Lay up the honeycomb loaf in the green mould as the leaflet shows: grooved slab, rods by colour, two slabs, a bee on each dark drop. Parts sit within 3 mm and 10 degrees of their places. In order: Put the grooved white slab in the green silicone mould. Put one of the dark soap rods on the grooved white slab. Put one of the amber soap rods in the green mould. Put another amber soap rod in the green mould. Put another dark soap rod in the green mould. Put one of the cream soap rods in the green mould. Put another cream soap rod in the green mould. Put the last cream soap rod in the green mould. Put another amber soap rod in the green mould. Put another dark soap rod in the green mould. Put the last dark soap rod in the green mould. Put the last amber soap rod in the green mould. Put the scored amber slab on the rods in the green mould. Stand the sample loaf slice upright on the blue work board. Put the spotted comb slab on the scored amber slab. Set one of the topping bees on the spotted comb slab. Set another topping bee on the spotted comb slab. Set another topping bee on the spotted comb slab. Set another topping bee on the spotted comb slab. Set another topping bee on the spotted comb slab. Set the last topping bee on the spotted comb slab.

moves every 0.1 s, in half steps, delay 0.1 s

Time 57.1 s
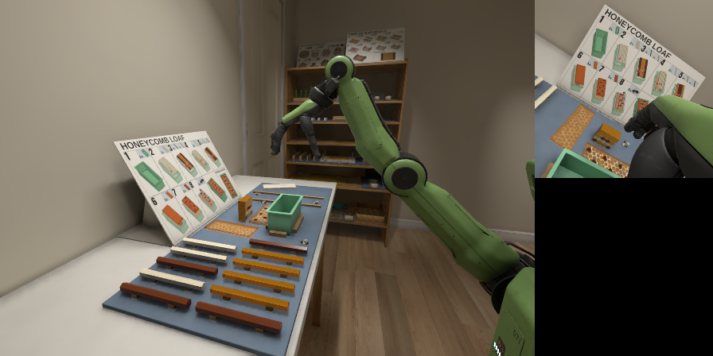C514 R517525421500600500409500541096t515488623i521606624m504606625r487607622e579536400

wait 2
Ri501500500r500489501
Ri502500500m501500500r500458494
Ri502500500m502500500r502437467
Rm502500500r503450448
Rr502478458
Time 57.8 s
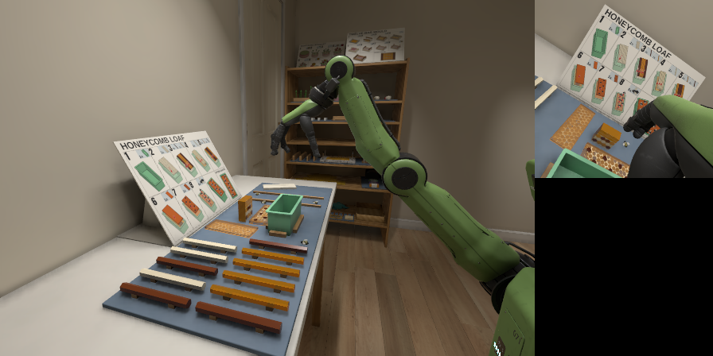C514 R517525421500600500409500541096t515488623i523605624m505606625r488562613e579536400

Rr501496479
Rr500499493
Rr500500495
R500498500
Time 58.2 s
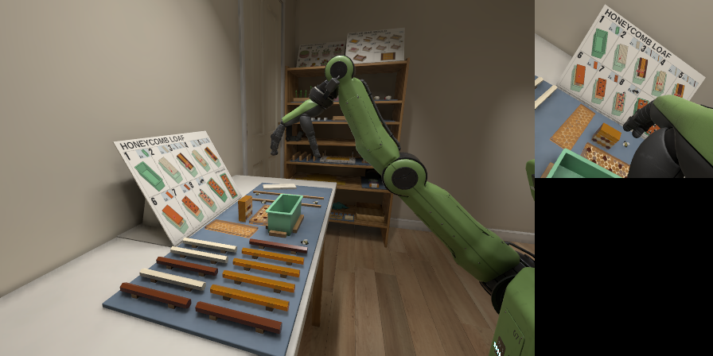C514 R517525421500600500409500541096t515488623i523606624m506606625r490539570e579536400

R500492500r500501498e500492500
R500484500e498486502
R500478500e498480502
R500472500e498472500
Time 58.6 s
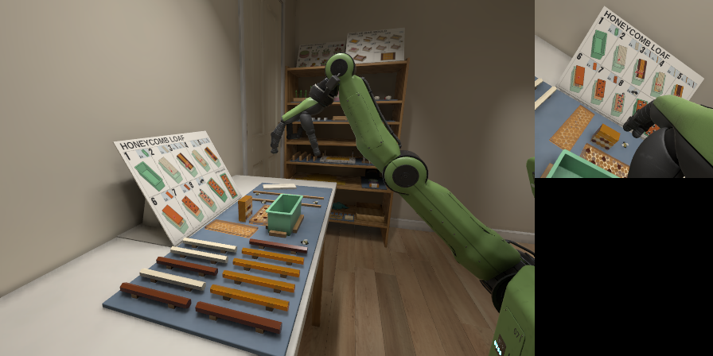C514 R517523421500600500409500541096t515488623i523606624m506606625r490540566e580534400

R500462500e500464500
R500454500e504452499
R500450500e513440494
R500446500e530422486
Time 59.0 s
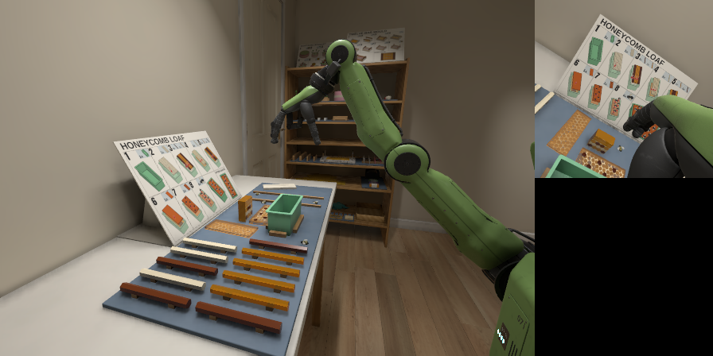C514 R517516421500600500409500541096t515488623i523606624m506606625r490540566e580526400

R500448500e522432489
R500450498e509446495
R496454500e502452498
R498454500e498456500
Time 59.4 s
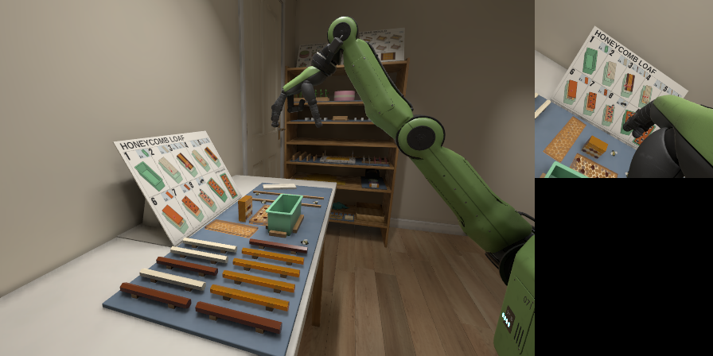C514 R517505421500600500409500541096t515488623i523606624m506606625r490540566e584512398

R500454500e494460503
R500452500e504452499
R498452500e506448497
R500450500e504452499
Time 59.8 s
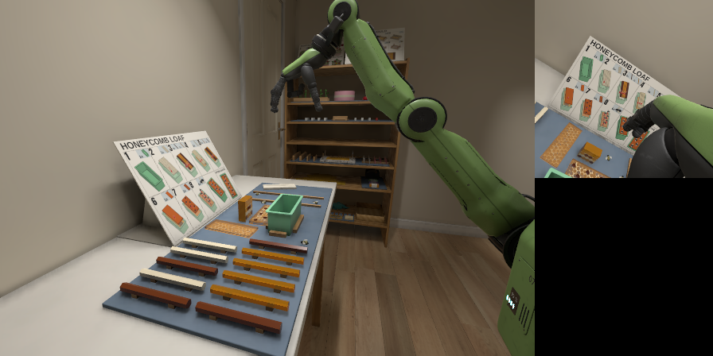C514 R517495421500600500409500541096t515488623i523606624m506606625r490540566e584502398

R500452500e502454500
R498456502e494462503
R500456500e494462503
R500454500e502454498
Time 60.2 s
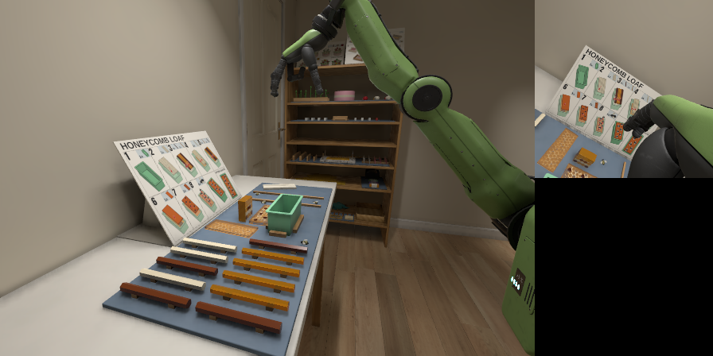C514 R517485421500600500409500541096t515488623i523606624m506606625r490540566e584492398

R500452500e506448497
R500450500e504450499
R498452500e502454498
R498454500e500456500
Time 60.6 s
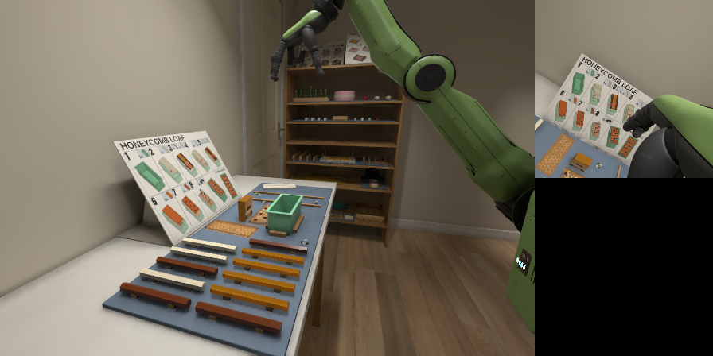C514 R517475421500600500409500541096t515488623i523606624m506606625r490540566e584482398

R500454500e498458500
R500454500e496460501
R500452500e502454500
R500454500e498458502
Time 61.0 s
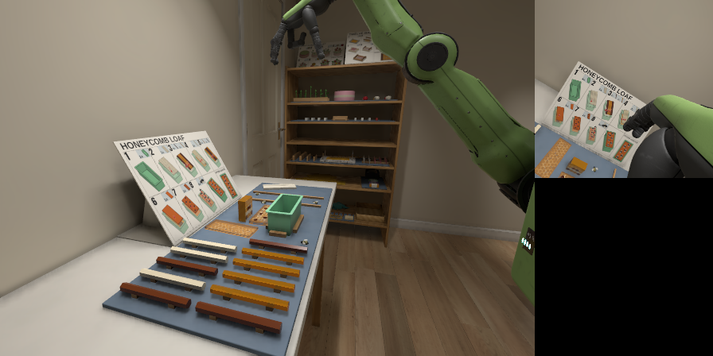C514 R517465421500600500409500541096t515488623i523606624m506606625r490540566e584472398

R500454498e496460501
R498454500e502452498
R498452500e506448497
R500452500e500454500
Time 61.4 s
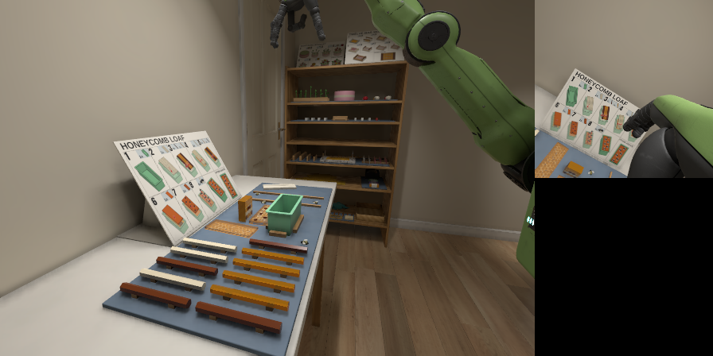C514 R517455421500600500409500541096t515488623i523606624m506606625r490540566e584462398

R500454500e496460501
R500456500e494462503
R500460500e487470506
R500464500e476484511
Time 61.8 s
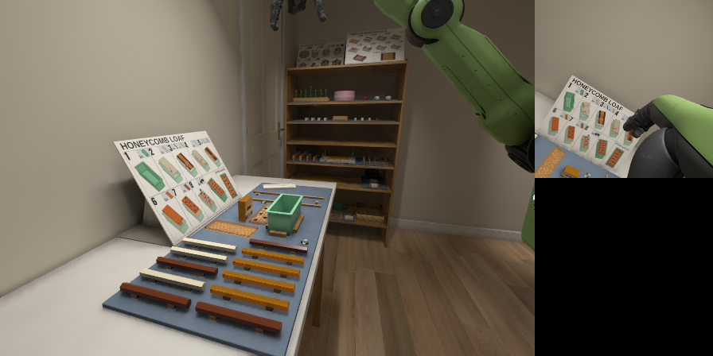C514 R517445421500600500409500541096t515488623i523606624m506606625r490540566e583453398

R500472500e476490511
R500482500e489488505
R500490500e500490500
Re502492498
